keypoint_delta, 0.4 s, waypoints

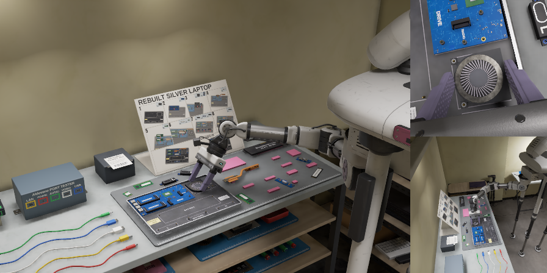R -30 928 1509, -49 82 -31, -54 0 84, 65. Base. Camera 962, 0 44 90, 100 0 0

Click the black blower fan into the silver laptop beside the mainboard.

R500498500508500488492500513 B500500500
